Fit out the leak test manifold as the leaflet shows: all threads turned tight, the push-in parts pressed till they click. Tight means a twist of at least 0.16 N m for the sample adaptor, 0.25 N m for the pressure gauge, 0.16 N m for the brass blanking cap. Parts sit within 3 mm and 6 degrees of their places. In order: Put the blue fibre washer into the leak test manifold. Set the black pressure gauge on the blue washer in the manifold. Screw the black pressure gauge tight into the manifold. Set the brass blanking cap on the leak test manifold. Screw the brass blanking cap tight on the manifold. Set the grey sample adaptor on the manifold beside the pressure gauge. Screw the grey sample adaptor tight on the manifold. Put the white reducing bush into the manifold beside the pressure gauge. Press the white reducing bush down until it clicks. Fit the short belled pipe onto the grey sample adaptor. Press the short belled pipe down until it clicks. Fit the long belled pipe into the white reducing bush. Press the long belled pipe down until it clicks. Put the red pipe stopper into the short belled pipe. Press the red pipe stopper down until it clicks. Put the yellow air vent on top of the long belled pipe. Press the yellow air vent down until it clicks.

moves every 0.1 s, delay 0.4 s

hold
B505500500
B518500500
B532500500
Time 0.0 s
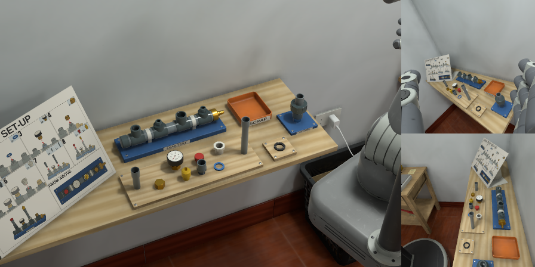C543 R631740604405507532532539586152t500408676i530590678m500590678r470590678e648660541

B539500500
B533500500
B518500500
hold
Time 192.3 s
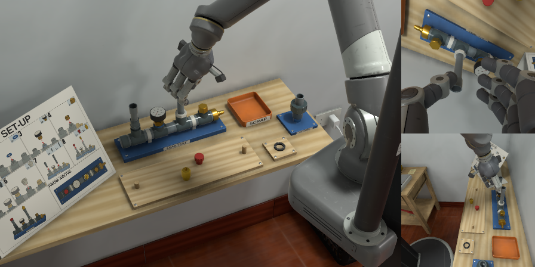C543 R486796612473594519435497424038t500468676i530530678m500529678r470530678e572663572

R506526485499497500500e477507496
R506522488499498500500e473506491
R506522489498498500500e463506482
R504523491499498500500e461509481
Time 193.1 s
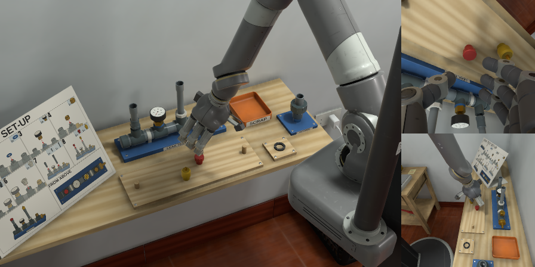C543 R495824593468594510445491417040t500467676i530531678m500531678r470531678e547669565

R500500500
R500502500
R500511500
R500520500
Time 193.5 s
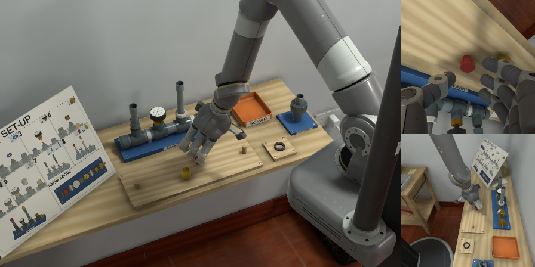C543 R495829592468594510446491416040t500467676i530531678m500531678r470531678e542671563

R500521500
R500515501
R501507500
hold
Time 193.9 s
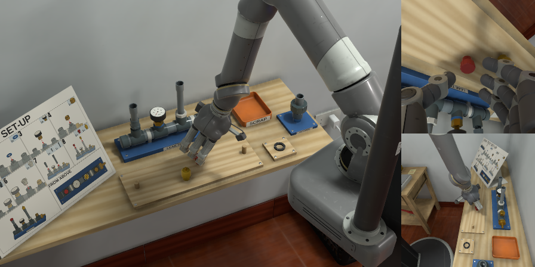C543 R495834592468594510446491416040t500467676i530531678m500531678r470531678e537674562

R500500500
hold
Rt500504500i500496500m500496500r500495500
Rt500512500i500488500m500488500r500487500
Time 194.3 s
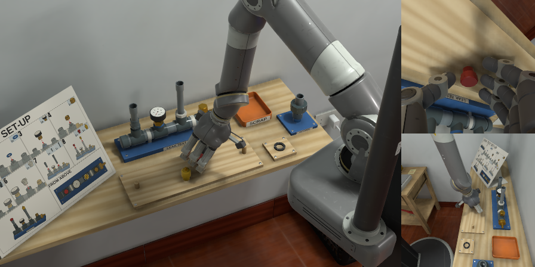C543 R495838592468594510446491416040t500467676i530531678m500531678r470531678e534678562

Rt500512500i500488500
Rt500502500i500498500m500499500r500498500
Rt500505498i500499499m500498499r500499499
Rt500510496i500497498m500494498r500497498
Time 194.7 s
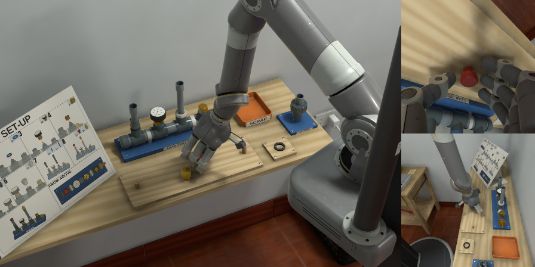C543 R495838592468594510446491416032t500471676i530527678m500527678r470526679e533678562

R500498500t500512496i500495498m500492498r500494498
R500491500m500491497
R500482500t500510497i500496499m500488497r500496499
R500477500m500487496
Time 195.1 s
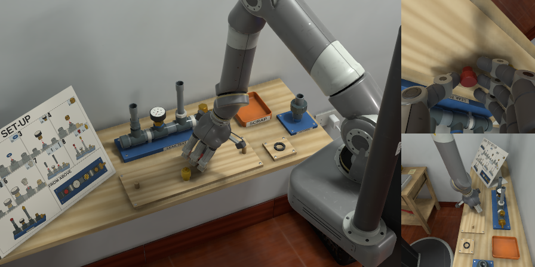C543 R495838592468594510446491416025t500476675i530521677m500525678r470520678e533678562

R500478500i500497500
R500487500m500486496r500498500
hold
hold
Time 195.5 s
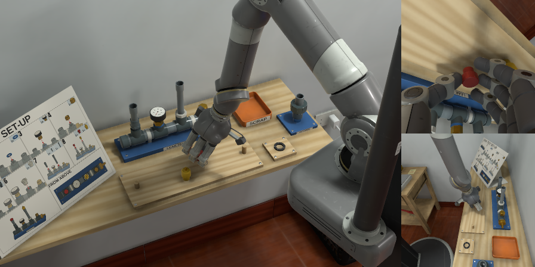C543 R495831592468594511446491416024t500479675i530516676m500526679r470515676e539672562

R497494501
R496487501499500500500
R495483503
R491482506
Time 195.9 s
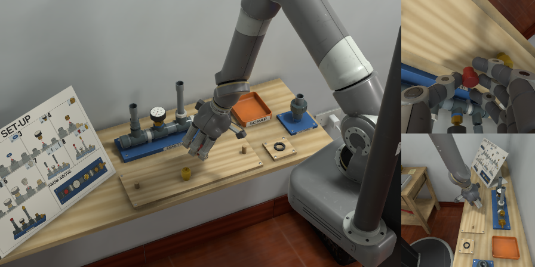C543 R495828592468594510446491416023t500479675i530515676m500526679r470514676e543670563

R487482506500500501500t500510497i500499500m500485496e533503521
R485483506499500501500e521502511
R485483505e516502509
R479479508499500501500e517505511
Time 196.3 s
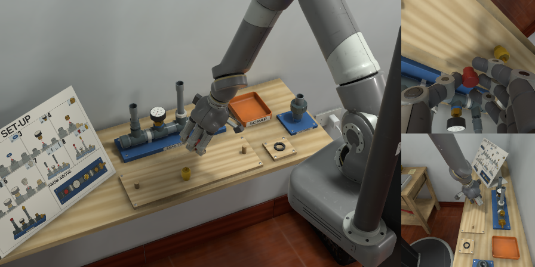C543 R492821594468594510446491416023t500479675i530514676m500526679r470513676e560669573

R470472513499500501500m500484495r500499500
R463468516498500501500
R460469517
R458471518499500502500
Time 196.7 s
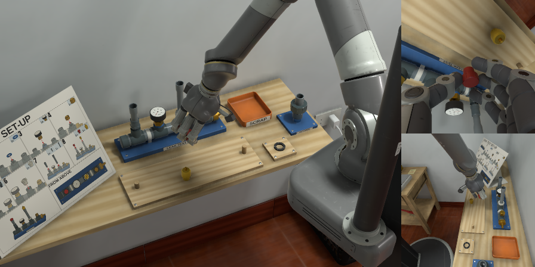C543 R485812597467594509446490416023t500479675i530514676m500526679r470513676e567670578

R457473518499500502500
R457478518499500501500
R457483518499500501500
R465493515499500502500
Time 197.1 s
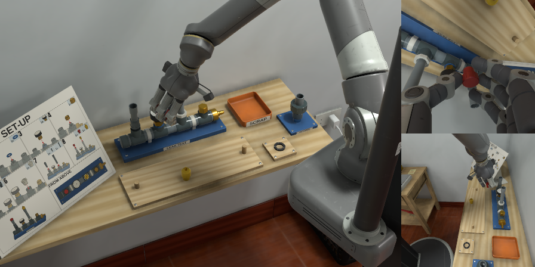C543 R467799604466594507446487417023t500479675i530514676m500526679r470513676e569675582

R477504510
R489508506500500501500
R496504502
R500501500
